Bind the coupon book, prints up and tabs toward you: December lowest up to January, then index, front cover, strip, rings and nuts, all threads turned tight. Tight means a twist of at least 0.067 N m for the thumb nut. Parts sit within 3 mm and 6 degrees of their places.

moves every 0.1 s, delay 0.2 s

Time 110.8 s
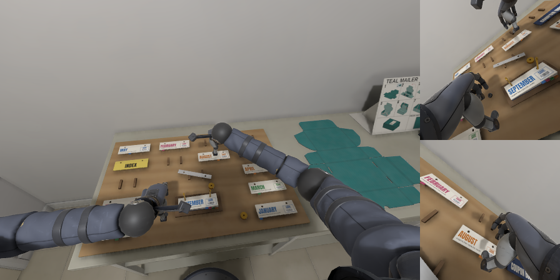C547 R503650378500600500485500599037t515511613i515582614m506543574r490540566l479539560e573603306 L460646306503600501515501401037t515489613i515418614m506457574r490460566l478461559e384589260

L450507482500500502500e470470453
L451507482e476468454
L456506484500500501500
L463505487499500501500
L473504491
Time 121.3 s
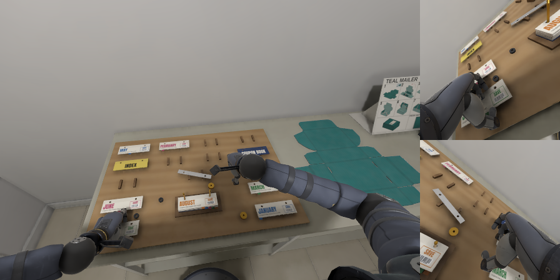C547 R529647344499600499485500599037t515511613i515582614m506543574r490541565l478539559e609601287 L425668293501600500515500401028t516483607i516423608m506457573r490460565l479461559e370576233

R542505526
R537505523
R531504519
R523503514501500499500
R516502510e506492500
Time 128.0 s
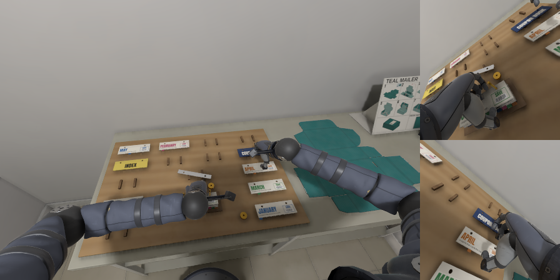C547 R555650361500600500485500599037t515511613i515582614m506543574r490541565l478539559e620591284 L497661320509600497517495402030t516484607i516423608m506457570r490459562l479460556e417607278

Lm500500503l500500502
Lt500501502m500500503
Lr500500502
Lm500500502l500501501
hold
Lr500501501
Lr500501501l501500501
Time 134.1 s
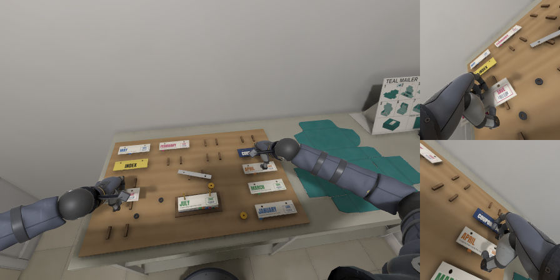C547 R555650362500600500485500599037t515511613i515582614m506543574r490541565l478539559e620591284 L424646317500600500516500401027t516482607i516424607m506457570r490460562l479461556e370573242

L551498510
L551502510
L551503509500499500500
L551502508
L549502508e538519536
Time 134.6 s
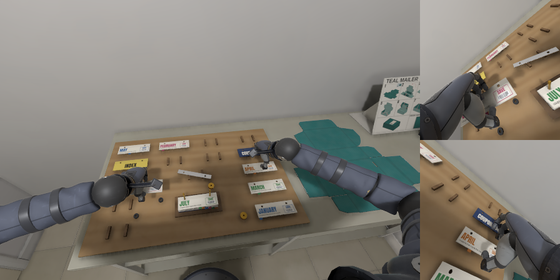C547 R555650361500600500485500599037t515511613i515582614m506543574r490541565l478539559e620591284 L447642322500600500515500401027t516482607i516424607m506457570r490460562l479461556e379582258

L543502508e535514531
L536502507e530511524
L526501504
L518500502
L509501501500499500500
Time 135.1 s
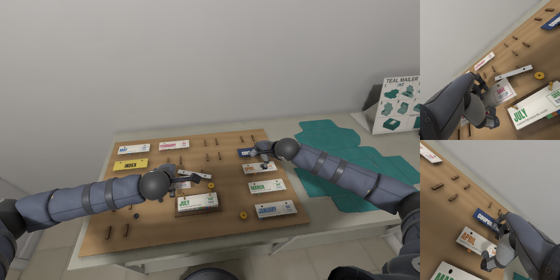C547 R555650361500600500485500599037t515511613i515582614m506543574r490541565l478539559e619591284 L472643327500600500516500401027t516482607i516424607m506457570r490460562l479461556e399593277

hold
hold
hold
L506501496500501499500
L515502492500501498500
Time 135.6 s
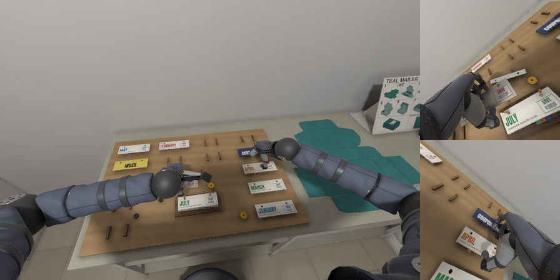C547 R555650361500600500485500599037t515511613i515582614m506543574r490541565l478539559e620591284 L475644327500600500517500401027t516482607i516424607m506457570r490460562l479461556e402594279

L525505487501501497500
L532506484501501496500
L534507483500501496500e524514504
L531507485500500497500e522511504
L520509491500500498500e515509501
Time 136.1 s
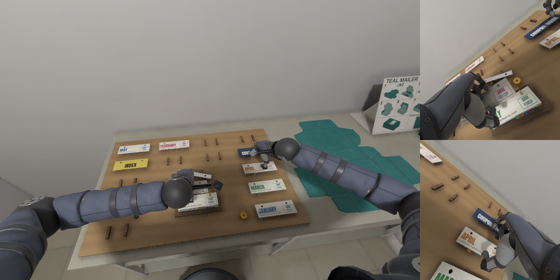C547 R555650362500600500485500599037t515511613i515582614m506543574r490541565l478539559e620591284 L489646321506600501515500401027t516482607i516424607m506457570r490460562l479461556e410600280

L510511496e507507499
L503509500500500499500
L500505501
L499503501
L500503500
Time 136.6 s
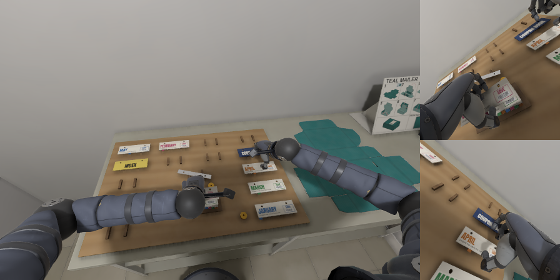C547 R555650361500600500485500599037t515511613i515582614m506543574r490541565l478539559e620591284 L495651319508600501515499401027t516482607i516424607m506457570r490460562l479461556e415603280

L500503499
L500503500
L499504500
L500504500
L500503500
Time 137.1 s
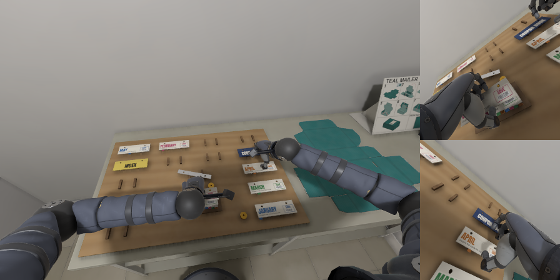C547 R555650362500600500485500599037t515511613i515582614m506543574r490541565l478539559e620591284 L495652319508600501515499401027t516482607i516424607m506457570r490460562l479461556e414604280

hold
hold
hold
L499507500
L499514500r500499499
L500517499500500499500t500499500i500501500r500500499
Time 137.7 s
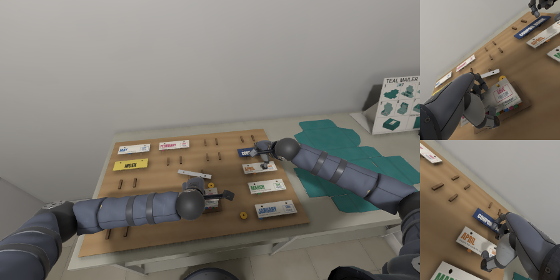C547 R555650361500600500485500599037t515511613i515582614m506543574r490541565l478539559e620591284 L495653319508600501515500401027t516482607i516424607m506457570r490460562l479461556e415604279

L500515500t500501500i500499500r500501500
L500509500t499502500i500498500r500500501
Lt499504502i499496502
Lt499506505i499495506r500500501
Lm500500502r500500502l500500502
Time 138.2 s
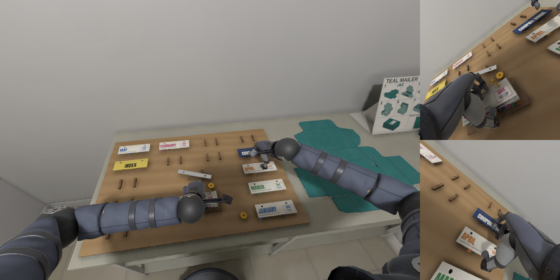C547 R555650361500600500485500599037t515511613i515582614m506543574r490541565l478539559e620591284 L495660319509600501515499401029t516483607i516423608m506457570r491460562l479461556e415607277

L500500500m500500503
Lt500501502m500500504r499500502
Lr499500502l500500502
hold
Lr500500501
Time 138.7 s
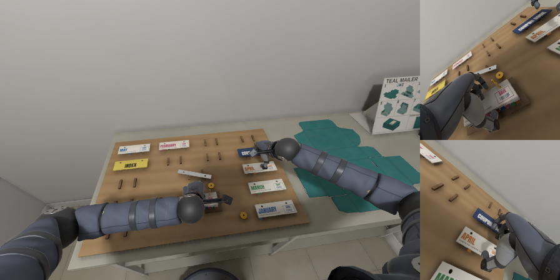C547 R555650361500600500485500599037t515511613i515582614m506543574r490541565l478539559e620591284 L495660319509600501515499401037t515489612i515418614m506457573r490460565l479461558e415607277

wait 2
L500492500e499495504
L500483500e498492506
L500473500e497491508
L498466501e496489509
L489465509e490484508
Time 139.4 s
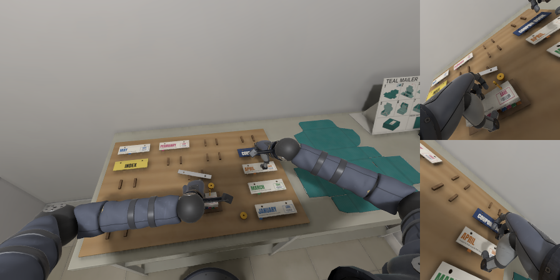C547 R555650362500600500485500599037t515511613i515582614m506543574r490541565l478539559e620591284 L495656319509600501515499401037t515489613i515418614m506457574r490460566l478461560e414604279

L478470518e482480505
L468484526500500501500
L461497531
L458504534500500501500
L458504535500500502500
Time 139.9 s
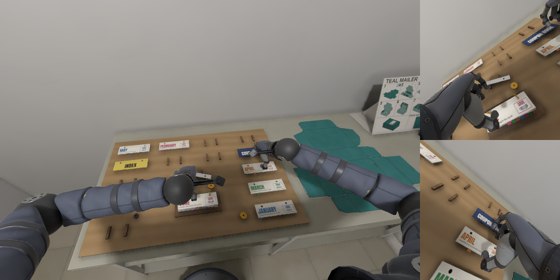C547 R555650362500600500485500599037t515511613i515582614m506543574r490541565l478539559e620591284 L484642327508600501515500401037t515489613i515418614m506457574r490460566l478461560e404595280

L459504535e480484494
L460505534500500501500e482484495
L459505534500500501500
L458504534500500501500
L458504535500500501500
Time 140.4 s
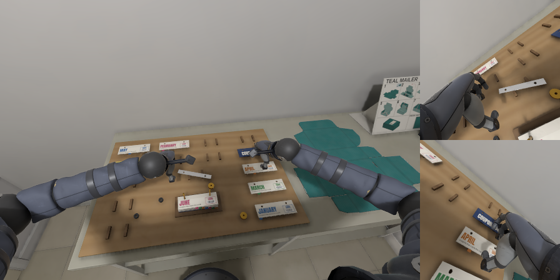C547 R555650361500600500485500599037t515511613i515582614m506543574r490541565l478539559e620591284 L462645345506600500515499401037t515489613i515418614m506457574r490460566l478461560e394588276

L459505534500500501500
L459504534501500502500
L459504534e499491505
L459504534500500501500
L459504534500500501500
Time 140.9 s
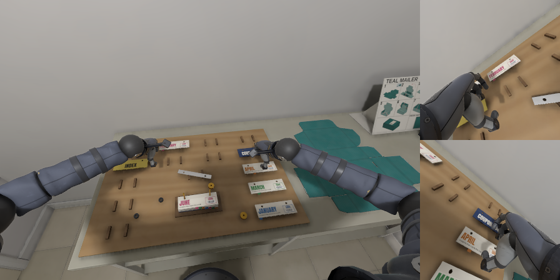C547 R555650361500600500485500599037t515511613i515582614m506543574r490541565l478539559e620591284 L439647363503600500515500401037t515489613i515418614m506457574r490460566l478461560e391583276

L460504534
L461504533501500502500
L465504529
L471504524
L478502518
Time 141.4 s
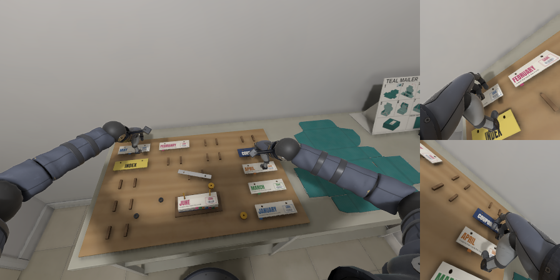C547 R555650361500600500485500599037t515511613i515582614m506543574r490541565l478539559e620591284 L419649379502600500515499401037t515489613i515418614m506457574r490460566l478461560e395581281

L485501512500499501500
L493501506
hold
L500500500
hold
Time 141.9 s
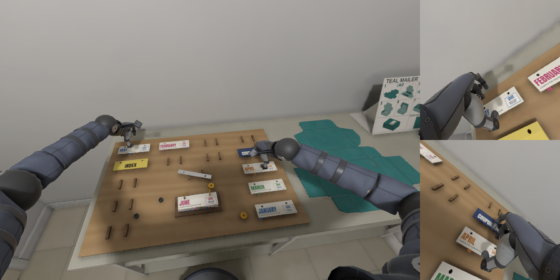C547 R555650361500600500485500599037t515511613i515582614m506543574r490541565l478539559e620591284 L409650387501600500515499401037t515489613i515418614m506457574r490460566l478461560e401581287

hold
L500505499
L500512499
L500519500
L500523500
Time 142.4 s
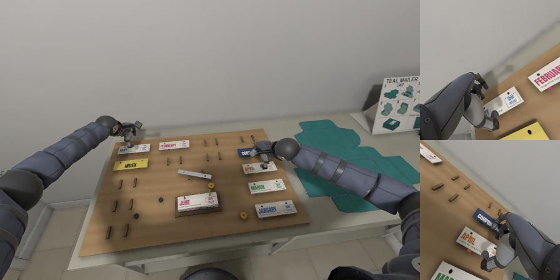C547 R555650362500600500485500599037t515511613i515582614m506543574r490541565l478539559e620591284 L408652387500600500515500401037t515489613i515418614m506457574r490460566l478461560e401581287

L501525500
L500524500
L500518500
L500513500t501496495i501504494
L499508500t501495494i501505494
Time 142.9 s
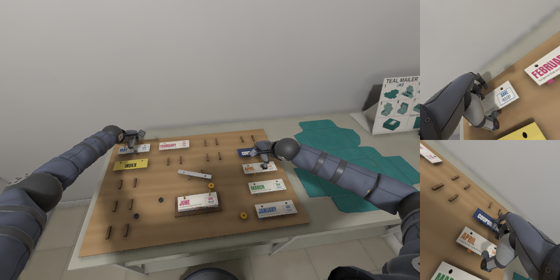C547 R555650361500600500485500599037t515511613i515582614m506543574r490541565l478539559e620591284 L409665387500600500515499401037t515489613i515418614m506457574r490460566l478461560e409587289

L500505500i501504495
L500504500t500497498i500504499
L500504500t500496499i500504500
Lt500499500i500501500
Lt500498499i500501499m500500498r500500498l501500498
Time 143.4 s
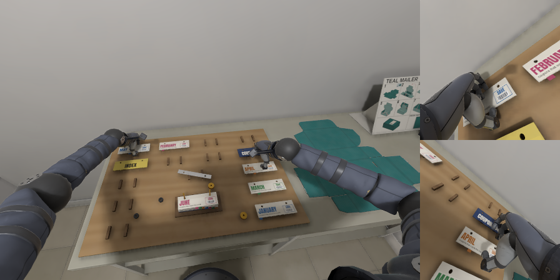C547 R555650362500600500485500599037t515511613i515582614m506543574r490541565l478539559e620591284 L408668387500600500516500401028t516483607i516424608m506457574r490460566l478461560e412589290

Lt500497499i500502499m500500497r500500497
Ll500500497
Lm500500497r500499498
L500498500r500499498
L500494500t501499500
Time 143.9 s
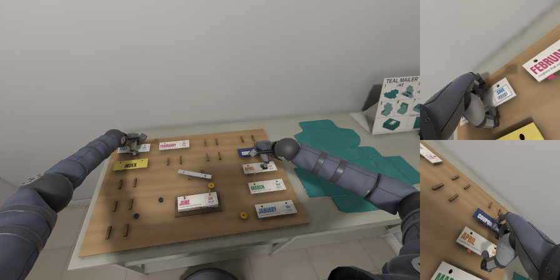C547 R555650361500600500485500599037t515511613i515582614m506543574r490541565l478539559e620591284 L408668387500600500516500401026t516482606i516424607m506457571r490460563l478461557e412589290

L500488500e489492498
L500482499e485489497
L499473499e481486495
L501465499
L506458496
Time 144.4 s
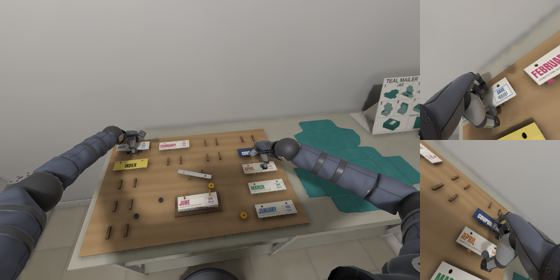C547 R555650362500600500485500599037t515511613i515582614m506543574r490541565l478539559e620591284 L408661387500600500516500401026t517482607i516425607m506457569r490459562l478461556e406585288

L514456490
L526465482
L537479475
L543492470e489499491
L544499469e493501493
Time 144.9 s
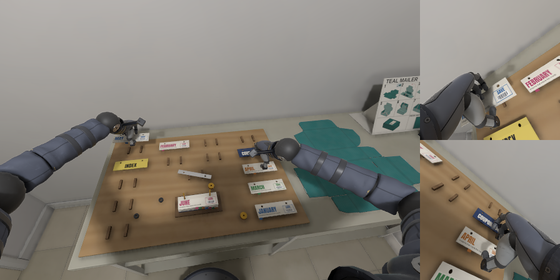C547 R555650362500600500485500599037t515511613i515582614m506543574r490541565l478539559e620591284 L417643382500600500516500401026t517482607i516425607m506457569r490459562l478461556e396578283

L545502470
R500500500 L545502470
L545502469
L545501469
L545501470e510508505
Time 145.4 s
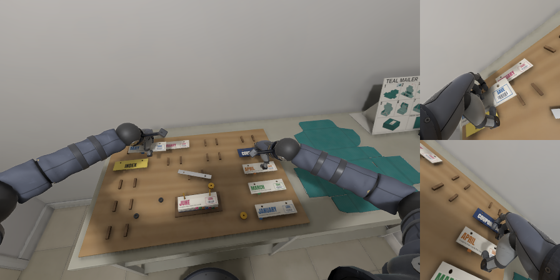C547 R555650361500600500485500599037t515511613i515582614m506543574r490541565l478539559e620591284 L443642365500600500516500401026t517482607i516425607m506457569r490459562l478461556e394581280

L545502470e513508507
L544502470500500500500e516510508
L544502469
L544502470
L543502471
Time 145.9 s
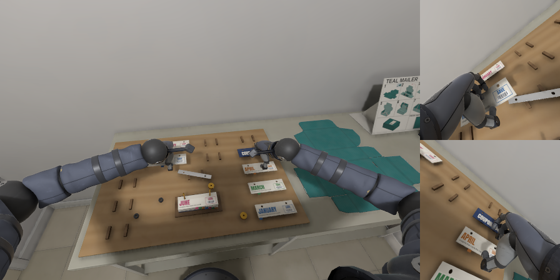C547 R555650361500600500485500599037t515511613i515582614m506543574r490541565l478539559e620591284 L467643349500600501516501401026t517482607i516425607m506457569r490459562l478461556e401587283

L538502474
L532501478t499499500l501499499e521507509
L523500484
L515500489
L508501494
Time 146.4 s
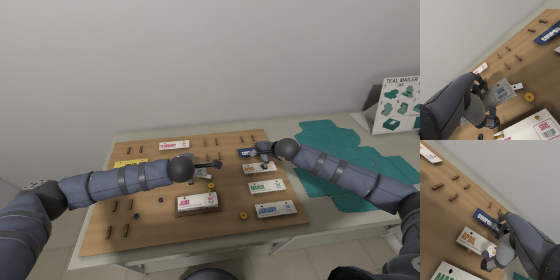C547 R555650361500600500485500599037t515511613i515582614m506543574r490541565l478539559e619591284 L485643337500600501516500401026t516482607i516425607m506457569r490459562l479460556e412592288

hold
L500500500
hold
L500500499
L502501494
L505503486500500499500
L509505477500500497500
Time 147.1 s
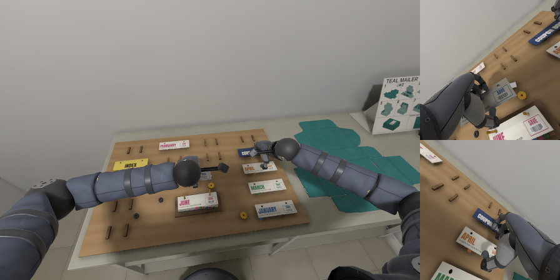C547 R555650361500600500485500599037t515511613i515582614m506543574r490541565l478539559e620591284 L488644335500600500516500401026t516482607i516425607m506457569r490459562l479460555e413593288

L511507471500500496500
L511508469499500496500
L510508472499500497500e502510493
L507509482500500498500e502506496
L503511492
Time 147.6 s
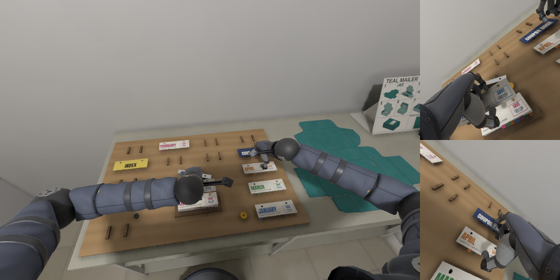C547 R555650362500600500485500599037t515511613i515582614m506543574r490541565l478539559e620591284 L493647322506600500516499401026t516482607i516425607m506457569r490459562l479460555e414599284

L500508499
L499505501
L499503501
L500503500
L500503500
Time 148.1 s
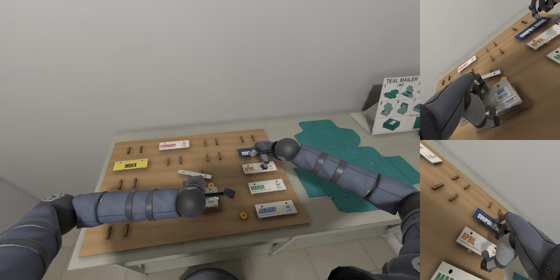C547 R555650361500600500485500599037t515511613i515582614m506543574r490541565l478539559e620591284 L495651319507600500516499401026t516482607i516425607m506457569r490459562l479460555e415601282

L500504500
L500504500
L500504500
hold
L500501499
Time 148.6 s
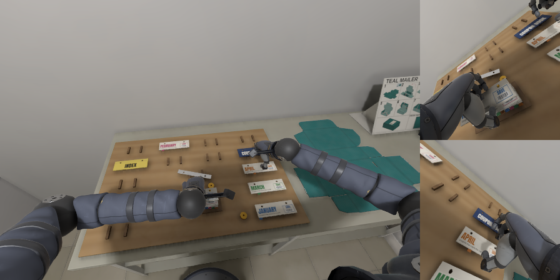C547 R555650361500600500485500599037t515511613i515582614m506543574r490541565l478539559e620591284 L495653319507600500516499401026t516482607i516425607m506457569r490459562l479460555e415602282

hold
hold
L500506500500500499500
L500512500
L499514500i500501500
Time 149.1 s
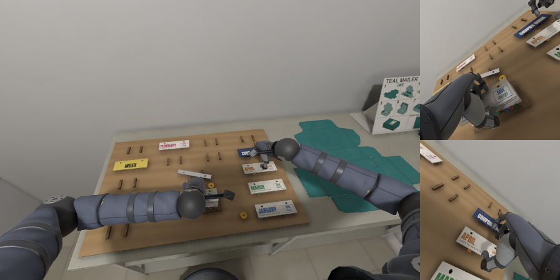C547 R555650361500600500485500599037t515511613i515582614m506543574r490541565l478539559e620591284 L495653319507600500516499401026t516482607i516425607m506457569r490459562l479460555e415602282

L499512500t500501500i500499500
L500508500t499502501i500498500
Lt499504502i499497502
Lt499505504i499496504
Lt499504504i499495506m500500502r500500502l500500502
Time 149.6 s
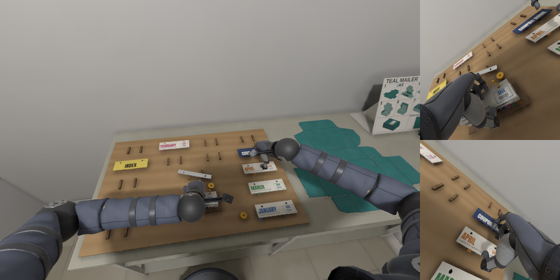C547 R555650361500600500485500599037t515511613i515582614m506543574r490541565l478539559e620591284 L495659319508600500516499401028t516483607i516423608m506457569r490459562l479460555e415604280

Lt500503503m500500503r500501503
Lt500502502m500500504
Lr500500502l500500502
Lr500500502
hold
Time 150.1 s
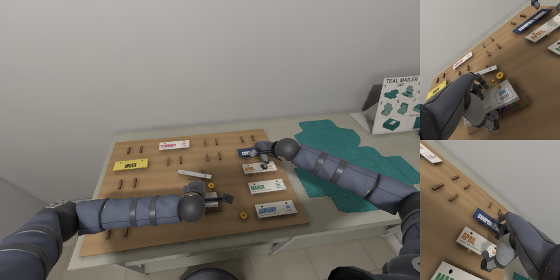C547 R555650361500600500485500599037t515511613i515582614m506543574r490541565l478539559e620591284 L495659319508600500516499401037t515489613i515417614m506457573r490460565l479460558e415604280

Ll500501501
hold
R500501500 L500498500
R500505500 L500492500m500500501
R500511499 L500484500e498493506
R500518499 L500473500e497489509
R500524500 L497465502e495486509
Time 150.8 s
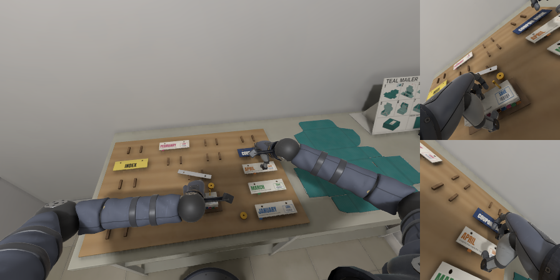C547 R555651362500600500485500599037t515511613i515582614m506543574r490541565l478539559e619591284 L495658319508600500516499401037t515489613i515417614m506457574r490460566l478461559e415604280

R500525500 L487465510e487483507
R500524500 L475472519e478479503
R500519500 L464483527500500501500
R499513500t501504495i501496494 L458493531
R499508499t501505494i501495494 L456499533500500501500
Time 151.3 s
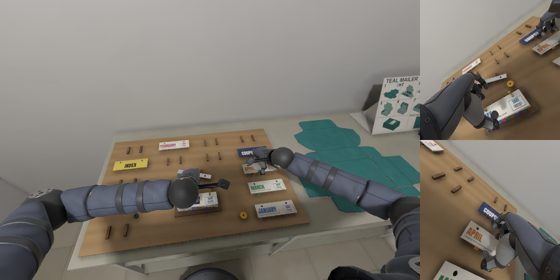C547 R555664361500600500485500599037t515511613i515582614m506543574r490541565l478539559e616596283 L487641325508600500516499401037t515489613i515418614m506457575r490460566l478461559e406593283

R500505500t501505495i501496495 L457500533
R501504500t500504498i500496499 L457499534500500502500e478482492
R501504500t500504499i500496500 L457499533e481482493
Rt500502499i500498499m500500499l501500499 L457499533
Rt500501500m500500497r500500498l501500498 L457499533500500501500
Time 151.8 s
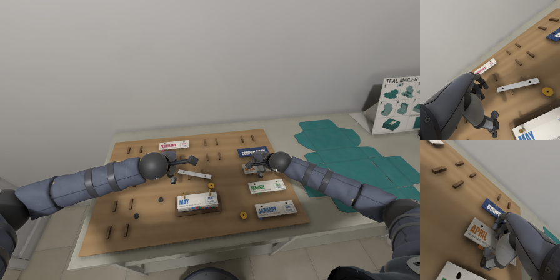C547 R555668361500600500485500599028t516517607i516576608m506543574r490541565l478539559e615598283 L464640342505600500516499401037t515489613i515418614m506457575r490460566l478461559e393585278

Rt500502499i500498499r500500497 L456499533
Rt500502500m500500497l500500498 L457499533501500502500
R500500500m500500498r500500498l500501498 L457499533
Rm500500498 L458499533e497489503
L457499533500500501500
